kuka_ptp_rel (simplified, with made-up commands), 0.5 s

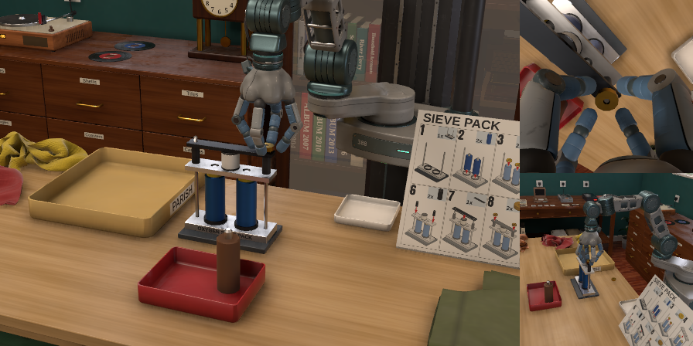R joints 42 -50 24 81 0 76 -93, 603 -51 229, 0 0 -100, -20 98 0, 41, tips 0 -30 157, 30 0 157, 0 30 158, -31 0 157. Torso joints 589. Base. Camera 1859 668 777, -79 -46 -39, -51 86 1

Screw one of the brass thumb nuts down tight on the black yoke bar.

PTP_REL {A1 -0.18, A2 0.24, A3 0.06, A4 0.37, A5 -0.04, A6 -0.41, A7 2.32}
GRIP(27.2)
SET_thumb({thumb_x 0.0, thumb_y 6.5, thumb_z 0.9})
SET_index({index_x -7.0, index_y 0.0, index_z 0.3})
SET_middle({middle_x 0.0, middle_y -8.8, middle_z 0.8})
SET_ring({ring_x 10.2, ring_y 0.0, ring_z 0.2})
